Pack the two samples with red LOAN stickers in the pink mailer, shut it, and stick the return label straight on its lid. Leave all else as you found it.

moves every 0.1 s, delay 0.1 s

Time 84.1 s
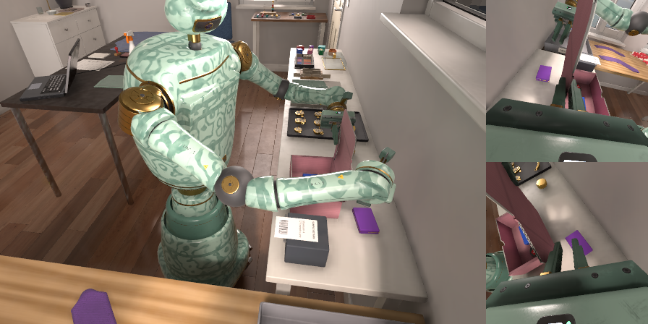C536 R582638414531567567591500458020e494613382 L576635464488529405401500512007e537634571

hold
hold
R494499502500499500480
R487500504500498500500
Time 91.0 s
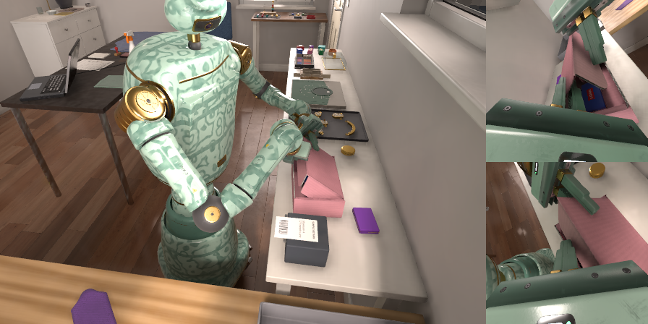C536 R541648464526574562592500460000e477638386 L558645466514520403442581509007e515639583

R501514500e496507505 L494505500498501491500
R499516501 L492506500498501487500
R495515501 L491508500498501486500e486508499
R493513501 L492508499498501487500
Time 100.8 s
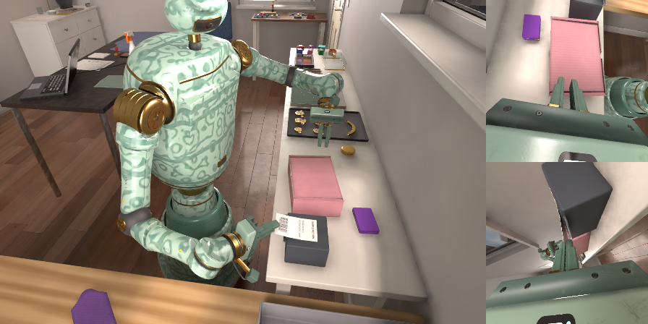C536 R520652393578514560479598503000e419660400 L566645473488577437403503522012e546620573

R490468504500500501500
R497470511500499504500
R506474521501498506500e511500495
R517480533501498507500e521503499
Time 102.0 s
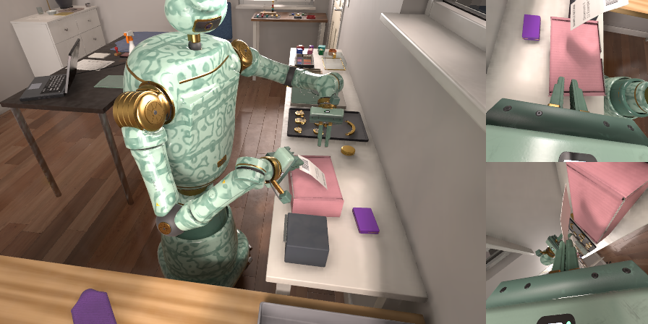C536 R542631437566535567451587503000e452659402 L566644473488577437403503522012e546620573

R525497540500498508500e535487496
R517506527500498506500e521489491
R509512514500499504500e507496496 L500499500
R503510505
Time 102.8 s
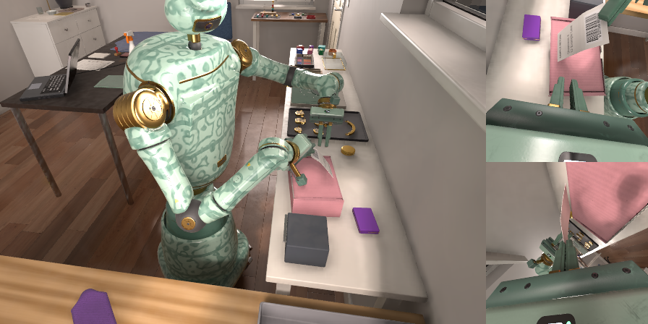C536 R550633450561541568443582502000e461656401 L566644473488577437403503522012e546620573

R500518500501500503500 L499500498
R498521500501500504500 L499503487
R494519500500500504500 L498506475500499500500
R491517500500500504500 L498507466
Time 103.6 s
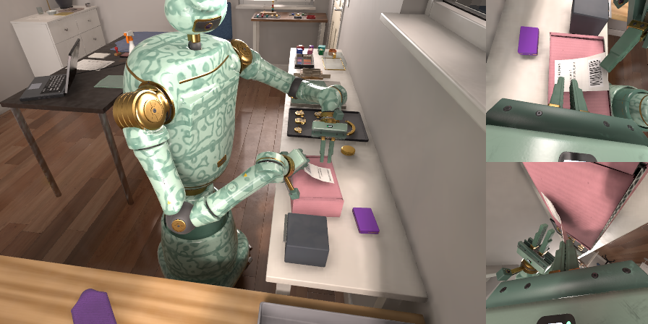C536 R546647450556546569435576503000e454659402 L565649454488577437402503522012e551626557

R495514500500500502500 L499515486
R497508501 L499515494
R498502501500499501500 L500514499
L499509500
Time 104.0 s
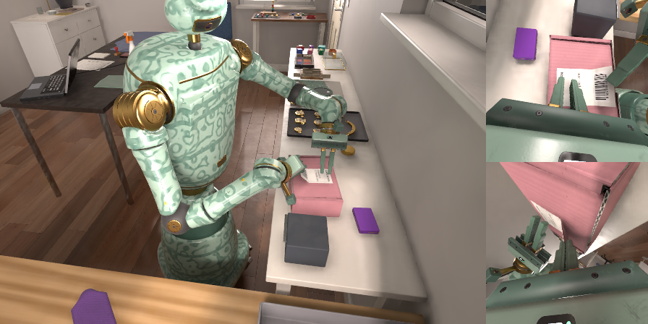C536 R544652450555547569433574502000e451660402 L565656449489577437402503521012e550630550

hold
hold
R499500500500500500520
hold
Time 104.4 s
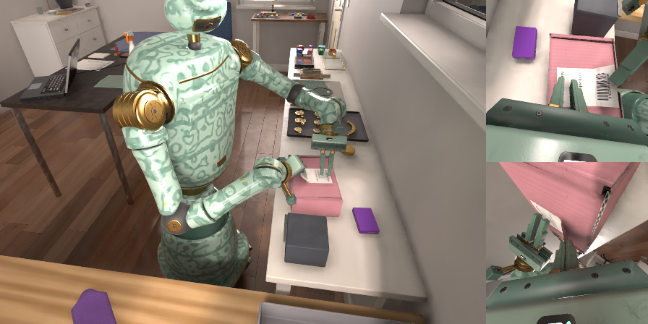C536 R544652450555547569433574502001e451660402 L565657449489577437402504521012e550631551

hold
L500503500
R496494496
R491487488
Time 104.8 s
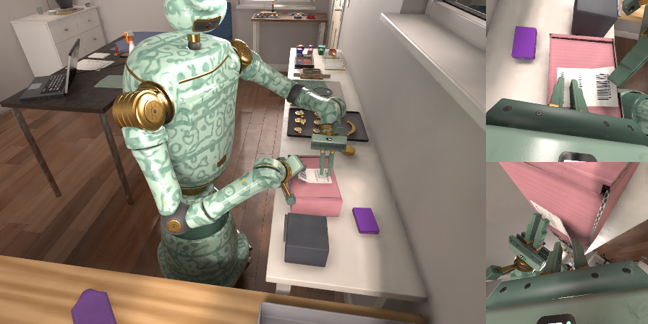C536 R543651450555547569433574502020e450660401 L565657449489577437402503521012e550631551

R486479479 L499500500
R484475473499498499500 L496495501
R487475468496495496500 L487493501500500500500
R491477464493491493500 L475496501
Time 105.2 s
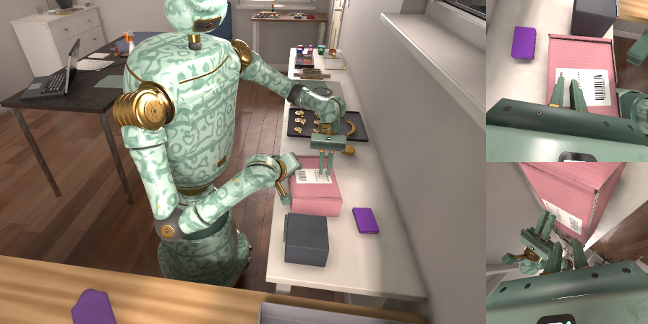C536 R538642439554548569435576498020e449656391 L563655449489577437402503521012e550630551

R495478460491489491500e503481467 L474503502
R497479459491488490500 L484509501
R498481464492489491500 L494509501
R498485471493491493500
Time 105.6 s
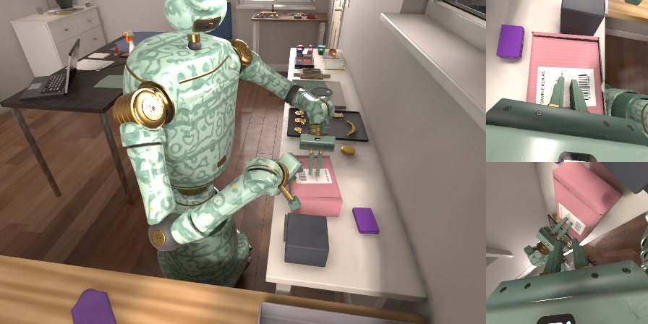C536 R536634422549550572448583478020e450647377 L556657449490577437402504521012e548632553

R498490481495494495500 L497500501
R499496491 L495495501
L488492501
L476495502e495506501
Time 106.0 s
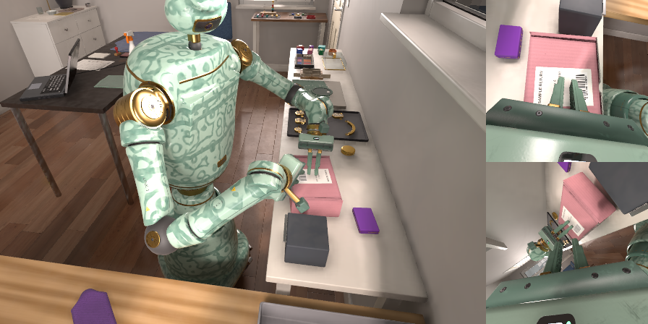C536 R536631417548551572454584472020e450644373 L553655449489577437402503521012e549632553

L473503502
L483509501
L494509500
L499505500
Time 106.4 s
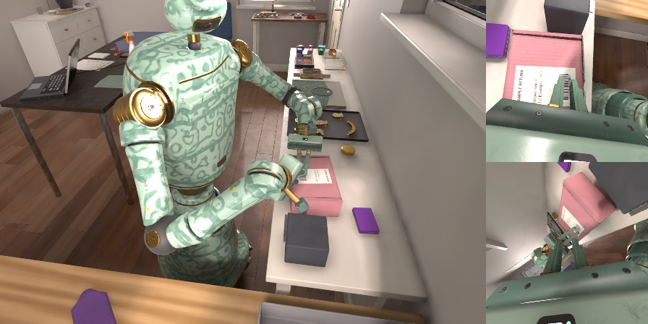C536 R536631417548551572454584472020e450644373 L546658449490577437402504521012e546635553

hold
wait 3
R501500501
hold
R500500500
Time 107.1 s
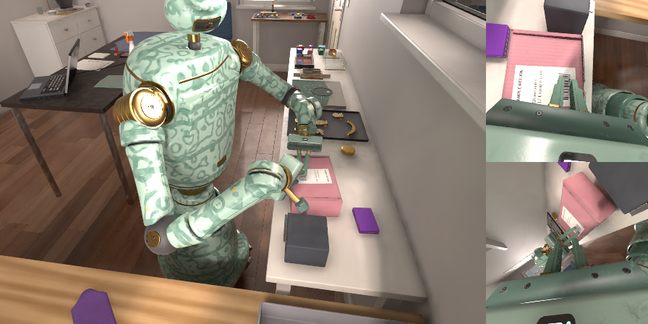C536 R536631418548551572454584472020e450644373 L546658449490577437402504521012e546635553

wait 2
R500500500500500500540 L499488501501500500540
R500500500500500500540 L500472504501500500540
R500499500500500500540 L501460515500500500540
L502457527500500501527
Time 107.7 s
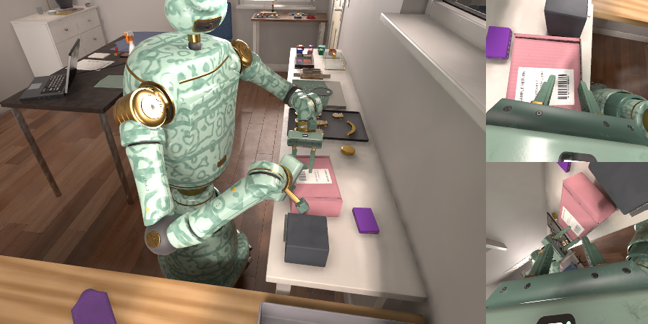C536 R536632417548551572453584472060e450644373 L546650451490577437402504520066e549630555

L502458535
L502460538
L501466533
L501474525
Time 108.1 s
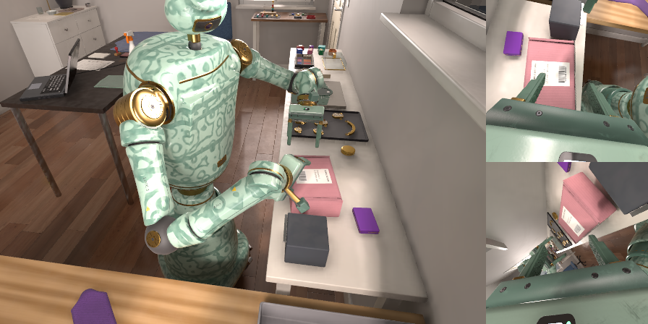C536 R536631417548550572453584472080e450644373 L546633465490577437402503520079e550620567

L501486514
L501495505
hold
hold
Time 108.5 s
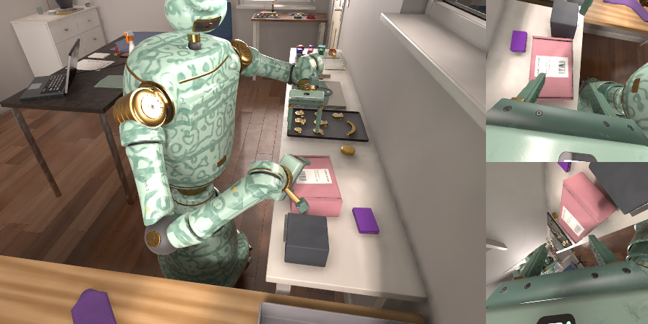C536 R536631417548551572453584472080e450644373 L546627470489577437402503521079e549617570

L499500500
hold
hold
hold
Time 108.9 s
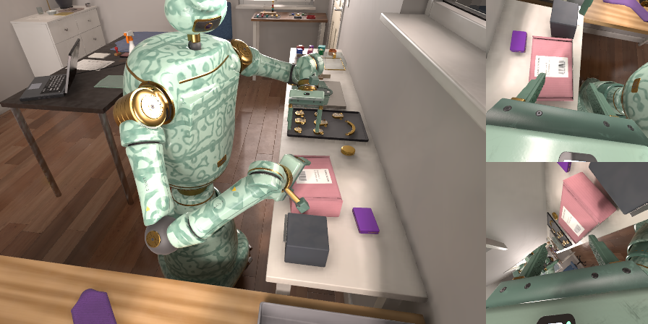C536 R536631417548551572453584472080e450644373 L546627470489577437402503521079e549617570

hold
hold
hold
hold
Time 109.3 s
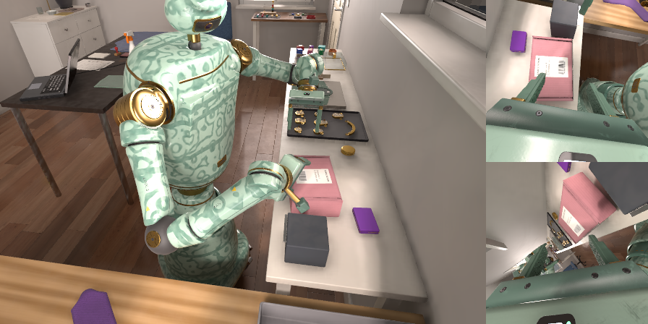C536 R536631417548551572453584472080e450644373 L546627470489577437402503521079e549617570

done
